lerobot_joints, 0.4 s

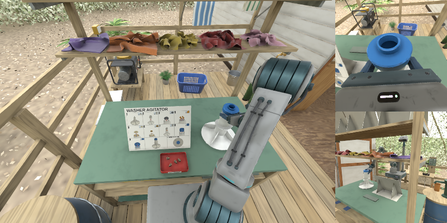R joints 33 35 -16 124 112 61 26, 533 -263 243, 88 16 -45, 18 -98 0, 81. Torso joints 613. Base. Camera 2 146 826, 70 -4 -71, -6 -100 0
{"j1.pos": 33.2, "j2.pos": 35.4, "j3.pos": -16.2, "j4.pos": 124.3, "j5.pos": 112.5, "j6.pos": 61.0, "j7.pos": 26.3, "grip.pos": 73, "t1.pos": 613.2, "forward.pos": 0.0, "left.pos": 0.0, "turn_left.pos": 0.0}

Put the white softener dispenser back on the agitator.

{"j1.pos": 33.1, "j2.pos": 36.9, "j3.pos": -15.9, "j4.pos": 123.9, "j5.pos": 113.0, "j6.pos": 60.8, "j7.pos": 25.7, "grip.pos": 64, "t1.pos": 611.9, "forward.pos": 0.0, "left.pos": 0.0, "turn_left.pos": 0.0}
